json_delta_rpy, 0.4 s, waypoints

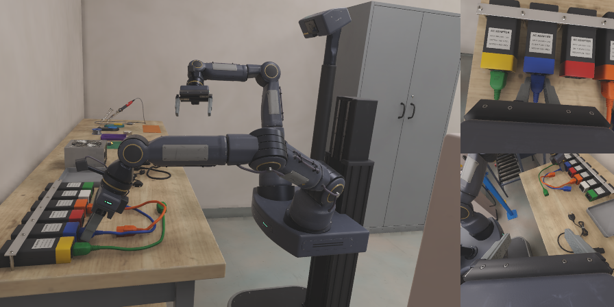R 423 -164 246, 14 72 -68, 97 -25 -7, 110. L 739 336 19, 47 1 -88, 1 -100 0, 25. Camera 632 1135 411, -26 -94 -23, -96 25 7

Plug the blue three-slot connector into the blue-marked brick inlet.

{"right": {"position": {"x": 0.3, "y": -0.4, "z": 0.0}, "rotation": {"roll": 0.0, "pitch": -0.1, "yaw": 0.0}}, "left": {"position": {"x": 0.0, "y": 0.2, "z": 0.0}, "rotation": {"roll": 0.0, "pitch": 0.1, "yaw": 0.0}, "grip": 0.34}}
